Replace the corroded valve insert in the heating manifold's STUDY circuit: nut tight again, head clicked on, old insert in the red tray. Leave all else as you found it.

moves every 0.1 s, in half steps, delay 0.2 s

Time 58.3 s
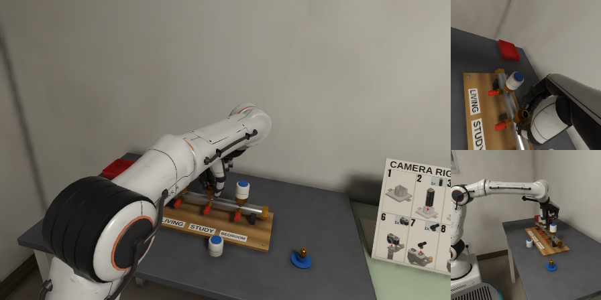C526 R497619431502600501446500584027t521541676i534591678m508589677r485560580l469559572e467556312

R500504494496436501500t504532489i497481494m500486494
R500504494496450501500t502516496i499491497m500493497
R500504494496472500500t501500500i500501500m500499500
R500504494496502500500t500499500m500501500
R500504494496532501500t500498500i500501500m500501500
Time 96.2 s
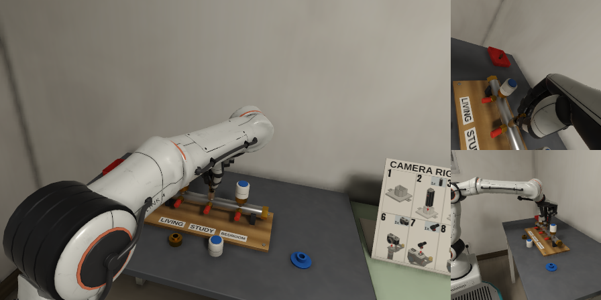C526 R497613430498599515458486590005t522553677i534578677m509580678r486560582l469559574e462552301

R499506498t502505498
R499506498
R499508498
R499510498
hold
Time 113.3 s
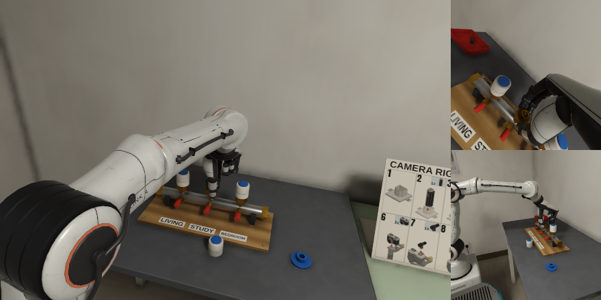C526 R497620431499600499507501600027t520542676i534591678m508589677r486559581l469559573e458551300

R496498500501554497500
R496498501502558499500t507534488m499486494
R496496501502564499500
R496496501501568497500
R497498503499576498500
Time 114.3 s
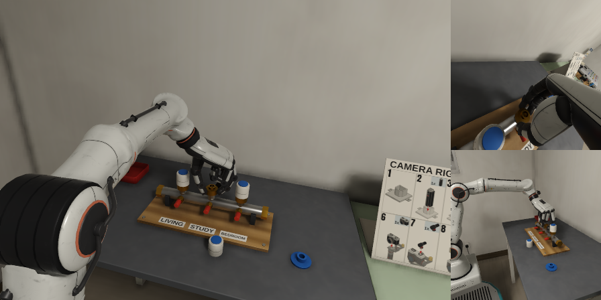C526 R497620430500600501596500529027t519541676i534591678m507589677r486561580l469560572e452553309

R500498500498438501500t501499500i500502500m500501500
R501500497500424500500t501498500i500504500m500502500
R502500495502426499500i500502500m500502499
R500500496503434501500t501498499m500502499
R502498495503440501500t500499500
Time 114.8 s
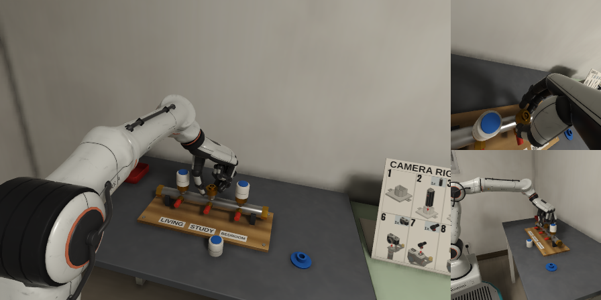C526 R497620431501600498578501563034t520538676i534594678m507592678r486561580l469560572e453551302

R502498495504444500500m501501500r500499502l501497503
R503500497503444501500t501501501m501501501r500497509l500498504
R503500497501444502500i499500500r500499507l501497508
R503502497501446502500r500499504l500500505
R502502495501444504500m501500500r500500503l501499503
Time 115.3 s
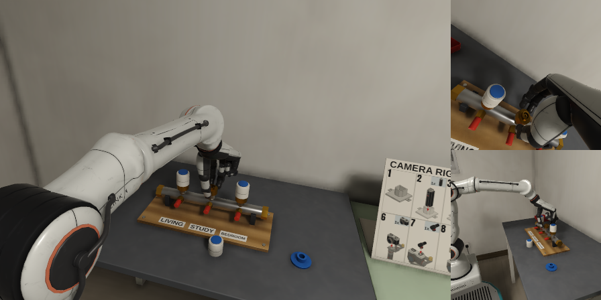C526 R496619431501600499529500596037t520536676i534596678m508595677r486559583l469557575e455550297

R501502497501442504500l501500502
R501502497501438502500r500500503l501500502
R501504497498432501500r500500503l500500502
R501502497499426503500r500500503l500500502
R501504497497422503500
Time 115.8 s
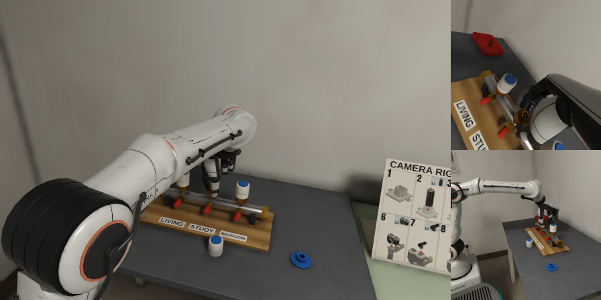C526 R497619431501600500474500597037t521537677i533596678m509595678r486558589l470556581e462553304

R500504496497422503500r500499502l501499502
R499504496497426503500
R499504496496434501500t500501500m500499500
R498504494494450502500t500505500i500495500m500495500r500500501
R498504494494470502500
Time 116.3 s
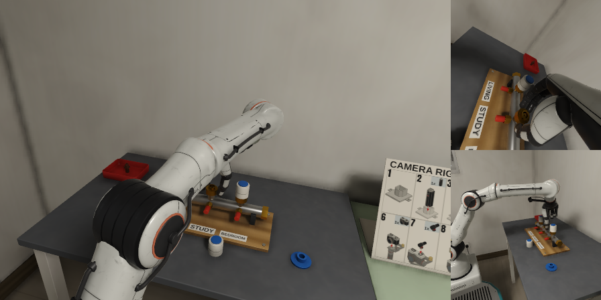C526 R497619431501600502416500555037t521537677i533596678m509595678r486557593l470555584e475564324

R496504495496486501500t500505500i500495500m500495500
R496504495t500509498i499496499m500496498r500500499
Rt502526492i498488496m499489495r500500496l500501497
Rt504542483i497481493m499482491l501500496
Rt505545481i497479492m499480491r500500496l501501496
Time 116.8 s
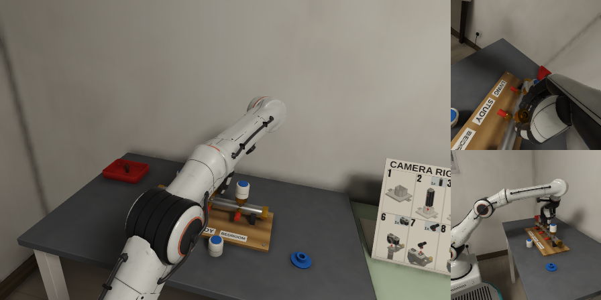C526 R497619431500600501405500530031t521540677i534592678m509591678r486557594l470555584e480574334

R498502494500514500500i497478493m499480492r500500496l501501496
R497500497500536500500r500500496
R497500497501556502500t505543482m499479491r500501496l501501497
R497500497503568501500t505542483m500480492r500501496l500501497
R497500497504574499500t505539485i497480494m500482493r499501496l500501497
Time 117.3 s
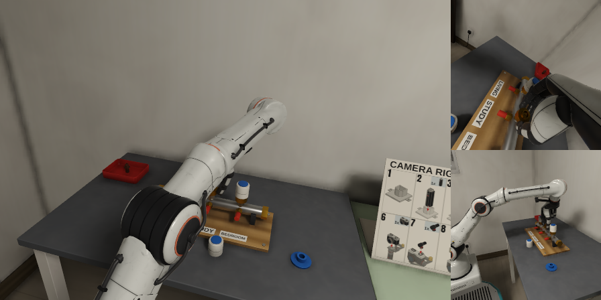C526 R497619431500600499409500542027t521543676i533591678m508590677r486557587l470557578e478570330

R497500497504576499500t505538486i497482494m500483493r499501496l500501497
R497500497504576499500t505536486m499484493r499501497l500501497
R497498497506574498500t504534488i498484495m499484494r500501497
R497498499506568498500t504533488m499485494r500502498l500501498
R497498499504562499500
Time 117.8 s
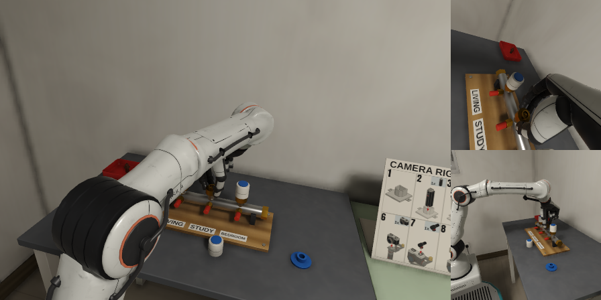C526 R497619431499600498457501590027t521542676i533591678m509590677r486558582l470558574e466555310

R497498499504558499500t505533489i497485495m500486494r499502499
R497498499503556497500
R498498501503554497500
R498498501502554499500
R497498499502556499500t506535488m499485494
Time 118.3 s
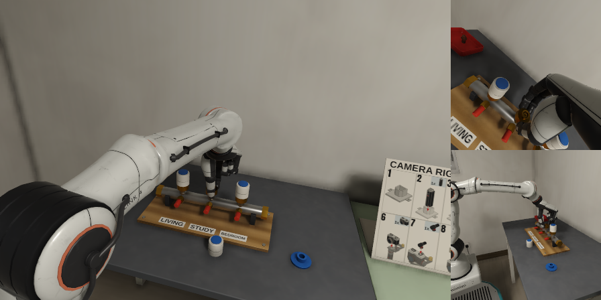C526 R497620431499600499515501599027t520542676i534590678m509590677r486560579l469559572e457551299

R497498499501558497500
R498498501501562497500t507536487i497484494
R500498500502566499500
R500498500500572500500
R500498500499582498500i498483495
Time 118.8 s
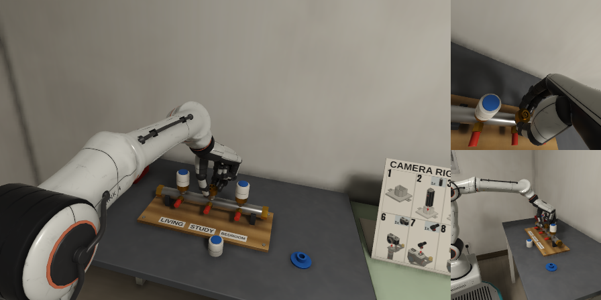C526 R497620431499600500565501576027t520542676i534590678m508590677r485561579l469559572e453550298

R500498500499568498500t502518495i499492498m500492497
R500496500499538498500t499500500i499500500m500500501
R500498500499502498500t500499500i499501500m500501500
R500498500497468499500t501498500i500502500m500501500
R501498497497442499500t501499500i500502500m500502499
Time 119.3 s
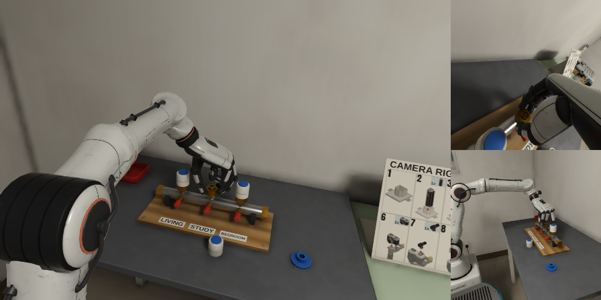C526 R497620431500600501597500525029t519541676i534591678m508591678r485561579l469559572e452554310

R501500497500428500500t500498499i500503499m500502499
R500500496503424501500i500502499m500502499
R502500495503430501500i501500500
R502498495503438501500t500499500i500499500m500501500r501499502l500499502
R503498497504442500500i500500501r501500505l500498505
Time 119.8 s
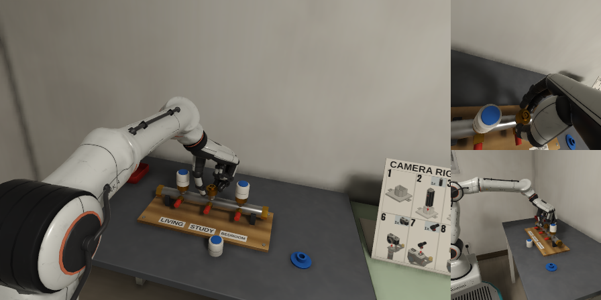C526 R496620431500600498571501571035t520538676i533595677m508594677r485561579l469559572e453551300

R503500497504444500500t501500501m501501501r501498505
R503502497503446501500r500498509l500498507
R501502497501446502500r500498507l500500505
R501502497501444502500r499499506l500501504
R502500495501442502500l501500502
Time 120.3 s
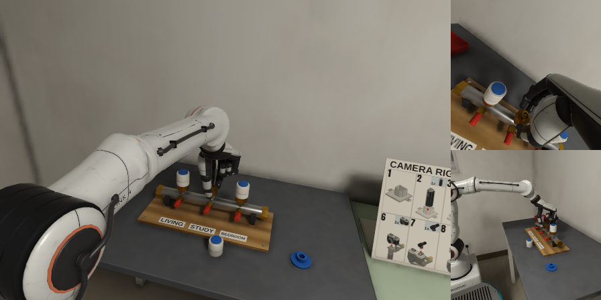C526 R497619431501600500522500598037t521537676i533595678m509596678r487558586l469557577e456550298

R502502495499438503500r500500503l501500502
R501504497499434503500r500500502
R501504497499428503500l501499501
R501502497497424503500i500501500l501499501
R501502497497422503500
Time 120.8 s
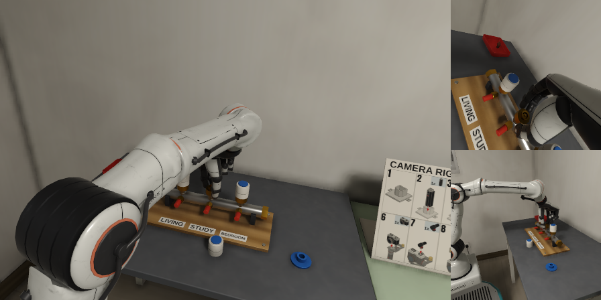C526 R497619431502600500464500593037t521537677i533595678m509596678r486557593l469557583e463554307

R499504496497424503500l500499501
R499504496496432501500l500499501
R499504496496446501500t500506500i500495500m500494500
R498504494495466504500
R498504494494492502500i500495500m500494500
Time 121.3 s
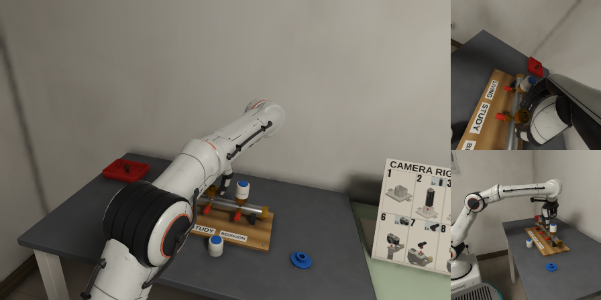C526 R497619431501600502411500546038t521537677i533596678m509596678r486557593l469556584e476567327

R496504495496526501500t501506499i500496499m500497499
R498502494498552501500t502523493i498488496m499490495r500500497l501501498
R500502496501568502500t505539486i497481494m499483492r500500496l501501496
R499500496503574501500t506542483i497480493m499481491r500500496
R499500496504576500500t506544482i497478493m499479491r500500496l501501496
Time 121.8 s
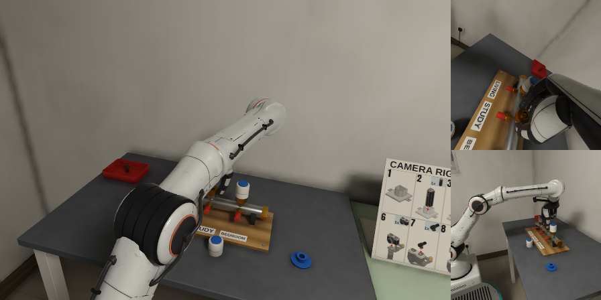C526 R497619431500600499414500550029t520541677i534592678m509591678r486557593l470555584e476567327

R497498497504578499500r500500496l501501497
R497498497504574499500t506542483m499480492r500501496l501501497
R497498497506568498500t506541484i496479493m499481492r500501496l500501497
R497498497506562498500t506538485i496481494m500483493r500501496l500501497
R497498499504558499500t505536487i497482494m500484493r500501496l500501497
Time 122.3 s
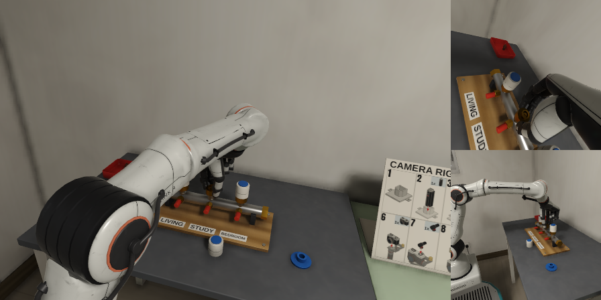C526 R497620431499600498468501595026t520542676i534591678m508590677r486558586l470557578e464554307

R497498499502556499500t505533488i498483495m500485494r499501496l500501497
R496498500501556497500t504532489i498484495m499486494r499501497
R496498501503554497500t504531489r499502498l500501498
R496498500502552499500
R498498501502554499500t505530490i497485496m500487495r500502499
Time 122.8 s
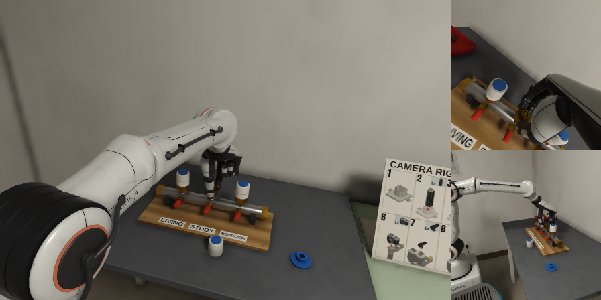C526 R497620430499600499524501597027t521542677i535591678m508590678r486559581l469559573e456550298

R498498501501560497500t506532489i497484495m500486494
R498496501501566497500
R498498501500572500500
R499498503500580500500
R499498503499574498500t503520494i498490497m500491496
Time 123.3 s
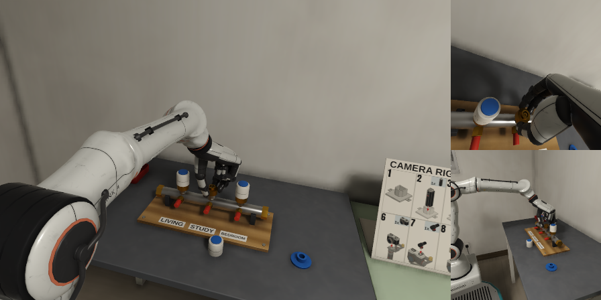C526 R497620430499600500572500570027t520542676i534591678m508590678r486561579l469560572e453550299

R499498503499548498500t501504500i500498500m500498500
R500498500499514498500t500499500i500501500m500501500
R500498500497478499500t501499500i500502500m500501500
R500498500497450499500t502499500i500503500m500502500
R501500497500432500500t501498500i500503500m500502500
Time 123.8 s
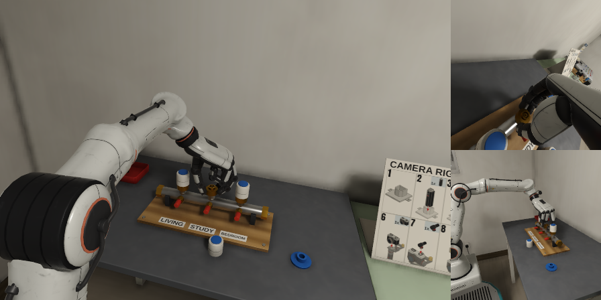C526 R497620431500600501597500526030t518540677i534591678m508591678r486561579l469560572e452554310

R500500496502422499500t501497499i500503500m500503499
R502500495502428499500m500503499
R502498495503436501500m500502500
R502498495503442501500r500499502l500499502
R502500495503444501500t500501501r500497509l501497508
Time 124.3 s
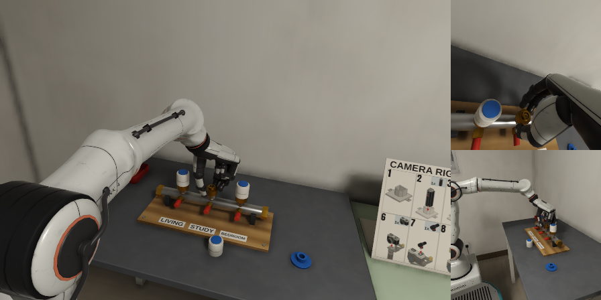C526 R497620431501600498563501577037t520536676i534596678m508595678r486561579l469560572e453550299

R503502497503446501500m501500500r500498506l501498505
R503502497503448501500t501501501r500499504l501498508
R501502497501448502500r500498505l501499506
R500502496499444503500r500497505
R502502495499440503500
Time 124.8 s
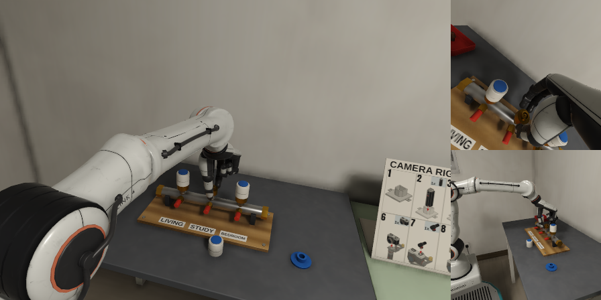C526 R497620431502600500514500599038t521537677i534596678m509596678r486558586l469557578e456550298

R501502497499436503500r500500503
R501502497499430503500l500500501
R501504497499426503500r500501502
R500504496497422503500r500501501
R500504496497424503500
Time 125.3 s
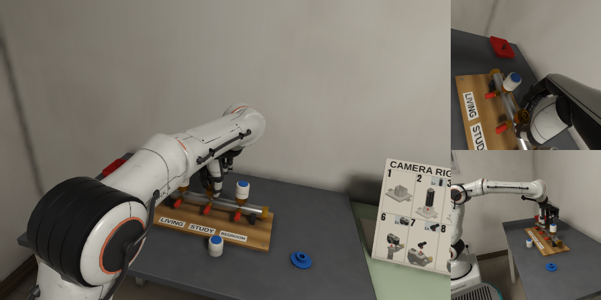C526 R497619431502600500456501590038t521537677i534596678m509596678r486556593l470556584e465555309

R499504496497430503500
R499504496494438502500t500504500i500497500m500497500
R497504497494458502500t500506500i500494500m500495500
R496504495495476504500t500506500m500495500
R495504493496490501500t500501500i500499500m500495500
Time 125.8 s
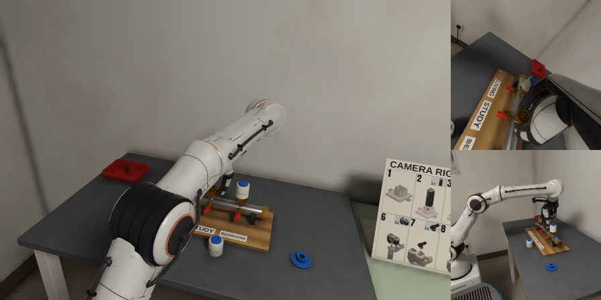C526 R497619431501600502409500541037t521537677i534596678m509596678r486557594l470556585e477569329

Rt500509498i499495499m500496499
Rt502526492i498487496m499489495r500501497l501500497
Rt504541484i497480493m499483492r500500496
R498502494500504500500t505542484i497480493m499483492r500500496l501501496
R499500496501522502500i497480493m500482492r500500496l501501496
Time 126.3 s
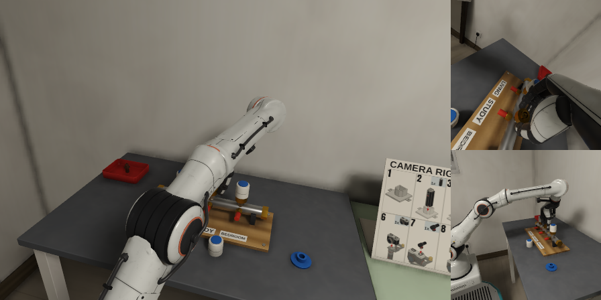C526 R497619431500600500405500531029t521540677i534592678m509591678r486557593l470556584e480574334

R499500496501546502500t505541484i496479493r500500496
R499500496502562499500r500500496l500501497
R499500496502570499500t505538486i496481494m499483493r499501496l500501497
R499500496504574500500t505537486m499484493r499501496l500501497
R499500496506576498500t505536487i497482494m499485494r500501496l500501497
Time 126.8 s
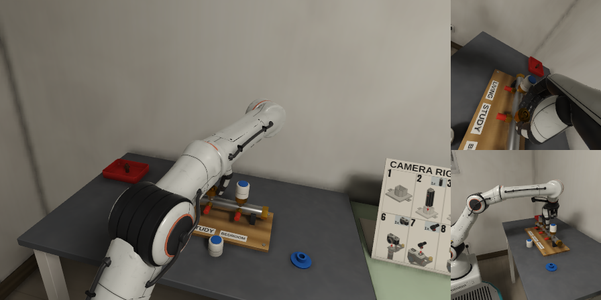C526 R497620431500600499418501558027t521542677i534591678m509590677r486557586l470557578e475565324

R497498497504576499500t504535487r500501497l500501497
R497498497504572499500t504535488r500501497l500501497
R497498499506566498500t504534488i498483495m500486495r499502498
R497498499506560498500
R497498499504556499500r499502499
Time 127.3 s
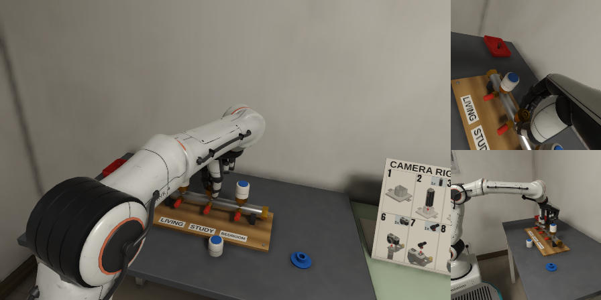C526 R497620431499600498475501597027t521542677i534591678m508590677r486558581l469559574e462553306

R497498499503554497500t504533488r500502499
R497498499501554497500t503532489i497484495m500487494
R498498501502552499500
R498498501502554499500
R498498501501556497500
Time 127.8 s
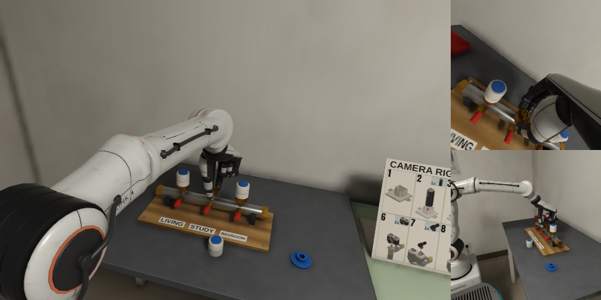C526 R497620430499600499530501595027t521542677i535591678m509590678r486561579l469559572e455550297

R498498501501562497500
R498498501501568497500
R498498501499576498500
R499496503500582500500t504526492i497487496m499488496
R501496502499560498500t502510498i499495499m500495499
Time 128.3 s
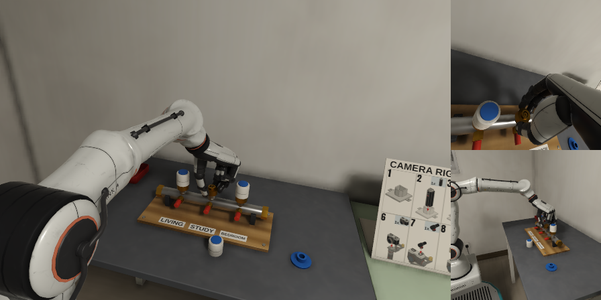C526 R497620430499600500577500564027t520542677i535591678m509591678r486561579l469559572e453551300

R500498500499528498500t500499500i500501500m500501500
R500498500499490498500
R500498500497460499500t501499500i500502500m500502500
R501498497498438501500t501499500i500503500m500502500
R501500497500424500500t500497500i500504500m500503500
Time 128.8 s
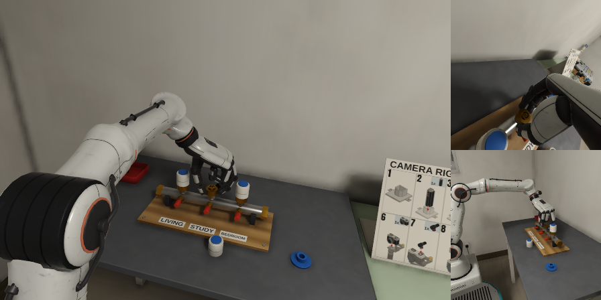C526 R497620431500600500595500530031t519540677i535592678m509593678r486561579l469559572e452553309

R502500495502424499500t500497499m500503499
R502498495503434501500t500497499m500501499
R502498495504440500500r500498503l501498503
R503498497504444500500t501500500m500499500r500499505l501497504
R503500497503446501500i499499500r500495507l501497508
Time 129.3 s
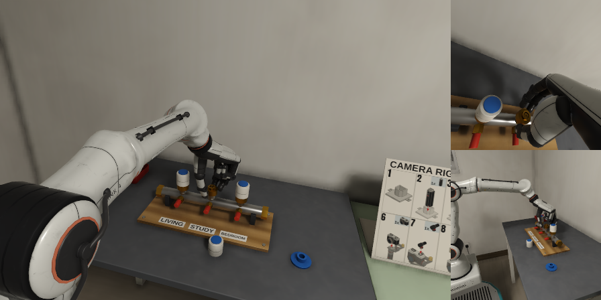C526 R496620431501600498558501582038t520536676i534596678m509596677r486561579l469559572e454550299

R503500497501448502500t501502501r500498508
R503502497501446502500r500500506
R503502497501444502500r500501505l500500502
R501500497501442502500r500500503l500500502
R500502496501436502500r500500503l500500502
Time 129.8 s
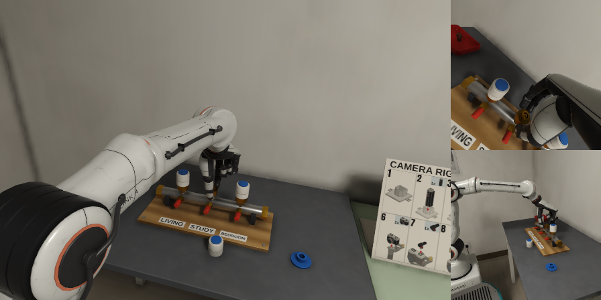C526 R497620431501600499508501600037t521537677i534595678m509595677r486557589l470556581e457551299

R503504497499432503500r500500502l501500502
R501502497499428503500l501500502
R501502497497424503500
R500502496497422503500
R501504497497426503500
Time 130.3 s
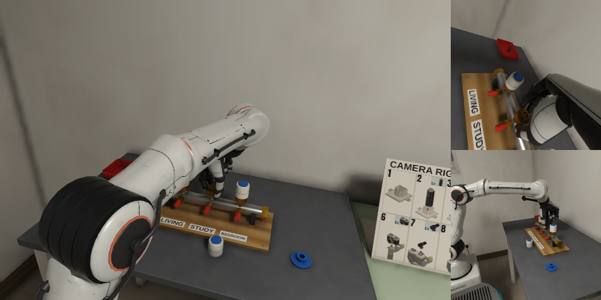C526 R497620431502600501448500585037t521537677i533595678m509595677r486558593l470556584e466556311

R499504496497432503500t500502500i500499500m500501501
R498504494496448501500t500507500i500494500m500496501
R496504495496470501500
R497502497496500501500t500501500i500499500m500494500
R499502496496532501500t500504499i500497499m500499499
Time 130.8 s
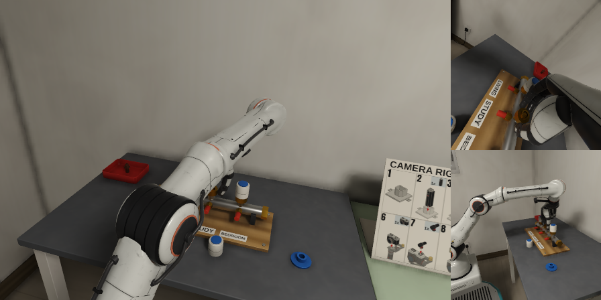C526 R497620431501600502407500536034t522539677i534594678m509595678r486558593l470556584e478571331

R499502496499556503500t501521494i499489497m500492497r500500498l500500498
R499500496501568502500t504536488i498482495m500486494r500500496l500500496
R499500496503574501500t506543483i497479493m499482492l501501496
R499498496504576499500r500500496l501501496
R497498497506576498500t507540485r500500496l501501497
